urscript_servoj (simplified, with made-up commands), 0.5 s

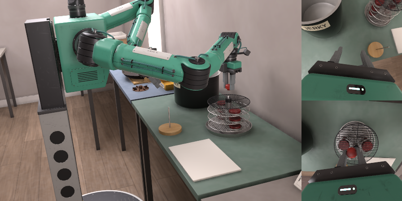R joints 73 37 -71 86 76 -98 -147, 662 -228 198, 0 0 -100, 23 -97 0, 30. L joints 106 17 -124 141 40 -72 -63, 403 30 182, 53 -21 -82, -37 -93 0, 60. Torso joints 690. Base. Camera -40 -1515 677, 23 91 -34, 96 -28 -8
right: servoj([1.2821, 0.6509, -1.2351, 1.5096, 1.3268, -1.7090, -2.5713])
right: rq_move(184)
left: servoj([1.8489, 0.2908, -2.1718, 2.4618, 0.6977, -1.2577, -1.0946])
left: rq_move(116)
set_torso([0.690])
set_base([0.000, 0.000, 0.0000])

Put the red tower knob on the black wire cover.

right: servoj([1.2687, 0.7084, -1.2468, 1.5543, 1.3387, -1.6872, -2.9026])
right: rq_move(206)
set_base([0.000, 0.000, -0.0004])
